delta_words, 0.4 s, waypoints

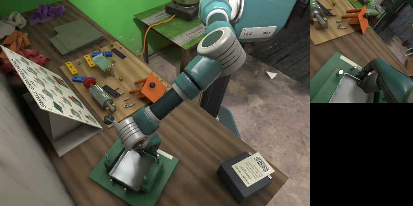R -57 721 372, -15 97 -18, 54 23 81, 0, tips 14 38 124, 23 50 126, 7 52 125, -10 43 56, -22 42 51. Base. Camera 1556, -1 77 64, 100 2 0

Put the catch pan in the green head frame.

R right 2 up 1 away 1 cw 1t503523490i497489495m499493496r500500499l501500500
